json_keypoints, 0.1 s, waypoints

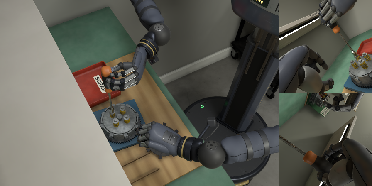R 568 -263 283, 82 -57 -6, 57 82 -5, 27, tips 15 27 124, 21 68 125, 4 68 126, -13 68 122, -28 64 109. L 611 -92 181, 15 -60 -79, -19 76 -62, 13, tips 15 -27 124, 15 -66 125, 7 -43 74, -10 -40 66, -21 -39 60. Base. Camera 998 203 1117, -44 -36 -82, -63 78 0
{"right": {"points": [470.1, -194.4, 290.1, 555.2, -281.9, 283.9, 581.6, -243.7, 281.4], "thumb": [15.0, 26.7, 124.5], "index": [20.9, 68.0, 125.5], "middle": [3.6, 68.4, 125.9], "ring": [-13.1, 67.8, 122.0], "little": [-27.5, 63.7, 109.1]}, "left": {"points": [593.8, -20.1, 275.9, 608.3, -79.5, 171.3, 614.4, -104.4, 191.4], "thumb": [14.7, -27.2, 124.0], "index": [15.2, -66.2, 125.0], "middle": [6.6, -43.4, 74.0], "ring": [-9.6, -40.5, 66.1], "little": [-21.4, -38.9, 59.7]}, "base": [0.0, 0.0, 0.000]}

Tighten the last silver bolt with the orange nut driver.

{"right": {"points": [467.1, -198.9, 299.5, 561.4, -274.6, 293.0, 577.6, -247.6, 291.3], "thumb": [14.0, 53.1, 115.0], "index": [20.8, 51.8, 120.4], "middle": [4.3, 62.5, 124.3], "ring": [-12.6, 63.4, 121.2], "little": [-26.8, 62.6, 108.5]}, "left": {"points": [594.6, -19.6, 275.5, 609.0, -78.9, 170.9, 615.2, -103.9, 191.0], "thumb": [14.9, -27.2, 124.0], "index": [15.1, -66.4, 125.0], "middle": [6.4, -42.8, 72.7], "ring": [-9.6, -40.3, 65.8], "little": [-21.0, -39.0, 58.8]}, "base": [0.2, -0.1, 0.000]}
